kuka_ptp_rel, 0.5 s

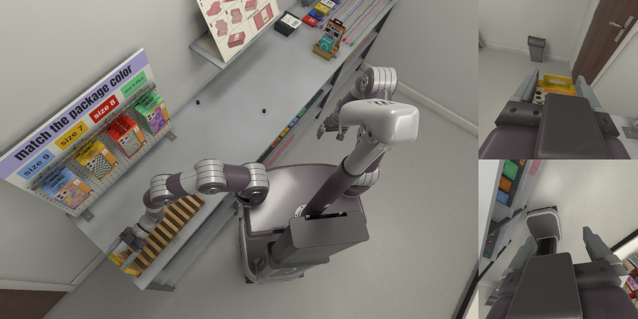R joints 8 19 33 116 0 11 -8, 344 -227 216, 0 0 -100, 0 -100 0, 94. L joints 92 58 42 68 44 -71 -8, -108 721 200, -68 70 -19, 72 70 0, 74. Torso joints 822. Base. Camera -292 293 1435, 41 -7 -91, -11 -99 2

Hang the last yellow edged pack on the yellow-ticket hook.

R: PTP_REL {A1 -0.16, A2 -0.06, A3 0.00, A4 0.05, A5 -0.18, A6 0.01, A7 0.33}
L: PTP_REL {A1 -0.10, A2 0.34, A3 -0.25, A4 -0.35, A5 0.23, A6 0.19, A7 -0.30}
L: GRIP(53.1)
